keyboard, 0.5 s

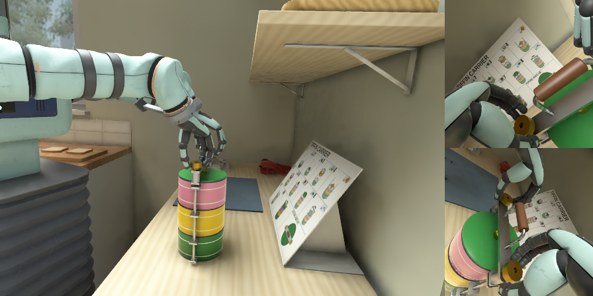R -55 140 543, 0 100 0, 72 0 70, 30, tips 12 18 104, 20 60 105, 5 61 105. L -32 140 686, 0 100 0, -100 0 -6, 31, tips 13 -17 104, 20 -61 105, 5 -61 105. Base. Camera 1259, 1 19 98, 100 -4 0

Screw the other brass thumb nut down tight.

R> k1 e16 x26 thumb 2 24 -9 index -2 -13 -5 middle -1 -11 -5 L> a1 w1 e16 x27 thumb 1 -17 -6 index -1 9 -3 middle 0 8 -4
